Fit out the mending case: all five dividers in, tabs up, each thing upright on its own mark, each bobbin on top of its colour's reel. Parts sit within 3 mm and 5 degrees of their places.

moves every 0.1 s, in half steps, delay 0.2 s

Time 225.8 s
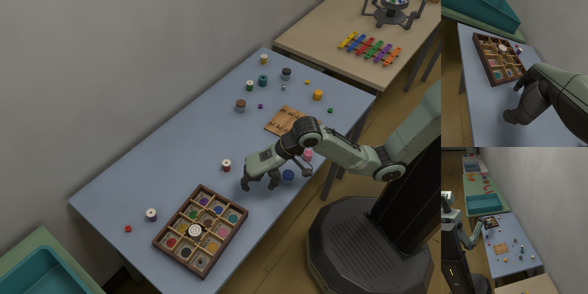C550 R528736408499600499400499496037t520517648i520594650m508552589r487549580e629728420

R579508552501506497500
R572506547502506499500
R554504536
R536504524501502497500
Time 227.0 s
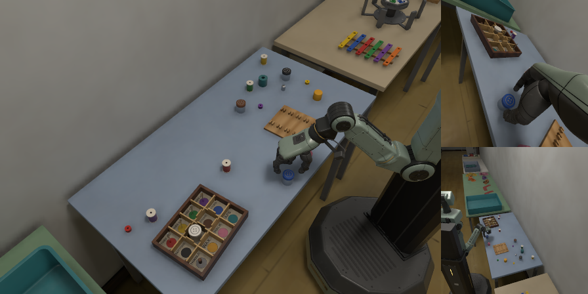C550 R551740423500600500400500502035t520519648i520593650m508552589r487549580e652730421

R500516500t500503500i500495500
R500510500t500503500i500495500
Rt500503500i500495500
R500502500t500503500i500495500
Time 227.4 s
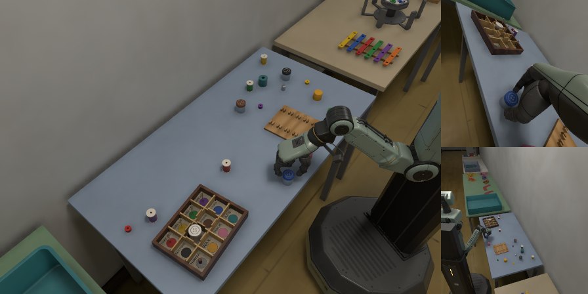C550 R551743424500600500400500502027t520523648i520587650m508552589r487549580e654730421

Rt500503500i500495500
Rt499504500i500495500
Rt500504500i501495500
Rt500502500i500497499r500500499
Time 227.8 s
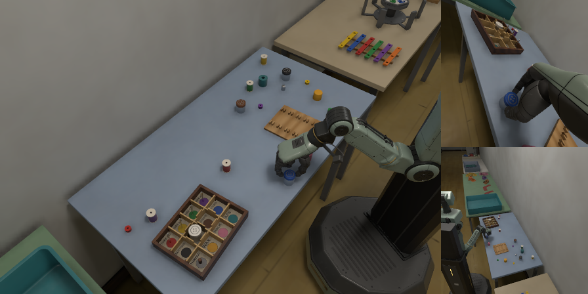C550 R551743424500600500400500502022t519526649i520582650m508552589r487549580e654730421

R499498498t501506499i501493498m500500497r500500497
R494484497t501509498i501490497m500500496r500500496
R483468494t501510498i501491498
R459462484t501511498i501490498m500500496r500500497
